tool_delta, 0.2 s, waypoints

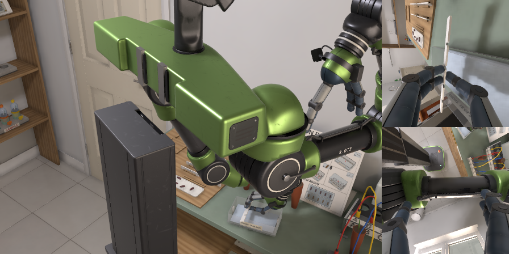R 297 483 802, 0 100 0, 85 0 53, 126, tips 0 -75 146, 12 74 147, -12 74 147. L 235 1218 1326, -73 61 31, 57 79 -24, 0, tips 0 7 145, 12 -10 147, -12 -10 147. Base. Camera 2128, 0 54 84, 100 0 0

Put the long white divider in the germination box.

L500500500500500500500t500496498i500505498m500506498 B500500500
